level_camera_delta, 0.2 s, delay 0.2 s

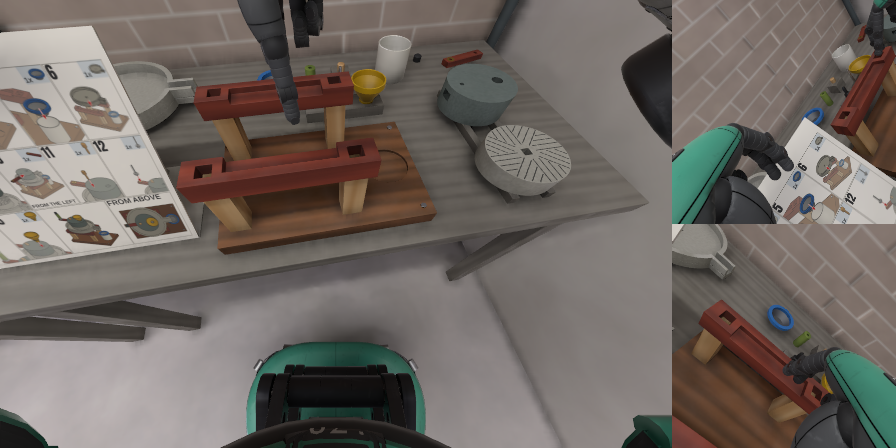R -60 146 267, 1 100 0, -26 0 97, 96, tips 15 -12 123, 24 106 124, 6 107 126, -10 40 66, -22 39 59. L -380 85 212, 10 97 23, -41 26 -88, 50, tips 15 -14 124, 24 -79 126, 6 -79 126, -10 -40 66, -21 -39 59. Base. Head 0 42. Camera 383, 0 88 48, 100 0 0

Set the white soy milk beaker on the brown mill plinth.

R500500500t500500500i500500500m500500500r500500499l500500500 L500500501500500500501t500500500m500500500r500500500l500500500 B568451549 E501500
